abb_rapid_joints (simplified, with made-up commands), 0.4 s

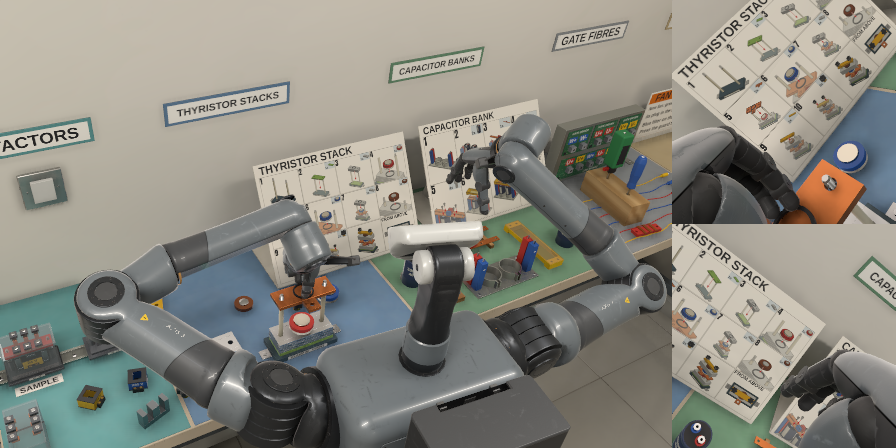R joints 11 84 29 129 86 -96 39, 460 -352 320, 0 0 -100, 100 0 0, 96, tips 17 -13 122, 29 106 123, 6 107 125, -18 107 121. L joints 86 65 -64 125 -110 78 -111, 445 23 175, 0 -1 -100, -97 23 -1, 24, tips 14 -29 124, 25 -66 125, 6 -71 125, -13 -42 57. Torso joints 620. Base. Camera -465 414 1126, 70 -35 -62, -39 -92 7
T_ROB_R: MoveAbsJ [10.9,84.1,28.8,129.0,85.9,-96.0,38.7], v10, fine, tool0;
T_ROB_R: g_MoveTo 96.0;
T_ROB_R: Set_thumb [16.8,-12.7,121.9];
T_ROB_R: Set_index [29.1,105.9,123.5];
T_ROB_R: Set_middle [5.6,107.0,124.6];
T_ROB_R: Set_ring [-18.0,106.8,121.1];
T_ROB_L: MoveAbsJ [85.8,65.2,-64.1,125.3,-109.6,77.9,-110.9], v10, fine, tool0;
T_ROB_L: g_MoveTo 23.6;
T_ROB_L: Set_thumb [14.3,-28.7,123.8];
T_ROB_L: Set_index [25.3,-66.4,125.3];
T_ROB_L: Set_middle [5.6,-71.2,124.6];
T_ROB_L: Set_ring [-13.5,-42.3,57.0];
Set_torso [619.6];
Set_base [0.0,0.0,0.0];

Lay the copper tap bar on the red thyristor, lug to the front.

T_ROB_R: MoveAbsJ [10.9,84.0,28.9,129.0,85.9,-96.0,38.7], v10, fine, tool0;
T_ROB_L: MoveAbsJ [81.9,63.5,-67.8,126.6,-116.8,75.3,-107.8], v150, fine, tool0;
T_ROB_L: g_MoveTo 8.6;
T_ROB_L: Set_thumb [19.7,-58.4,112.1];
T_ROB_L: Set_index [24.3,-49.0,119.5];
T_ROB_L: Set_middle [5.6,-57.3,119.6];
T_ROB_L: Set_ring [-13.3,-41.5,57.4];
